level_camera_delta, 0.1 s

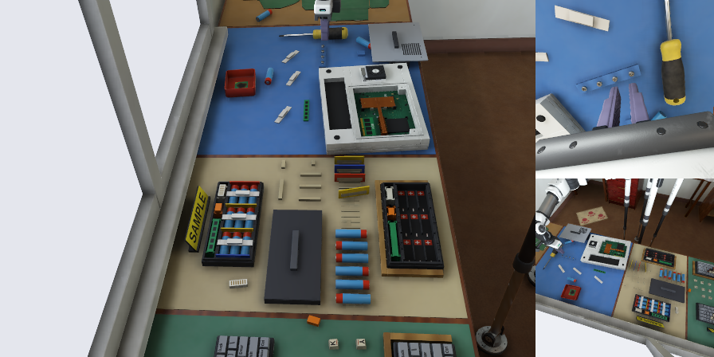R 105 860 1495, 1 100 0, 18 0 98, 14. Base. Camera 1679, -5 69 72, 100 8 0

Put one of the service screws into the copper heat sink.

R496512511500520500500
